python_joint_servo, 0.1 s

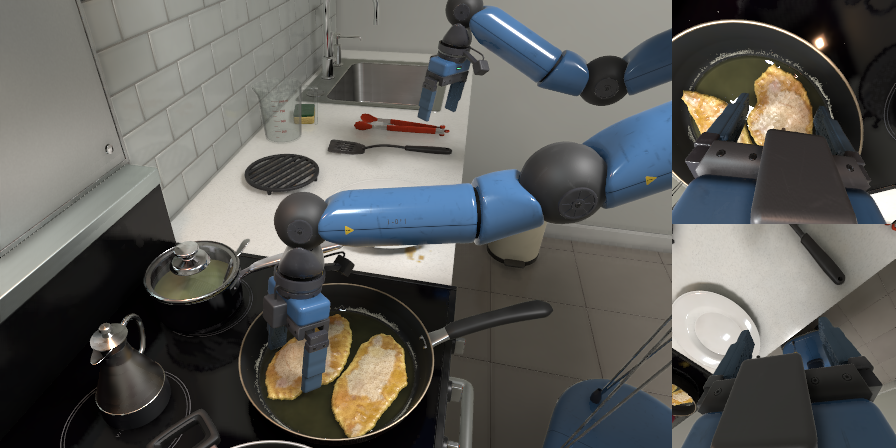R joints -12 51 69 0 -111 27, 696 -81 168, 14 3 -99, -25 -96 -6, 94. L joints 31 57 30 -13 -80 37, 626 593 26, -2 24 -97, 91 -39 -11, 94. Torso joints 718. Camera 319 929 585, 45 -68 -58, -84 -54 -2
right.servo_j([-0.216, 0.884, 1.199, -0.001, -1.942, 0.477])
right.gripper.move(0.094)
left.servo_j([0.532, 0.989, 0.522, -0.220, -1.405, 0.646])
left.gripper.move(0.094)
torso.move(0.718)

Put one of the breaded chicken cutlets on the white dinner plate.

left.servo_j([0.565, 0.983, 0.524, -0.131, -1.391, 0.618])
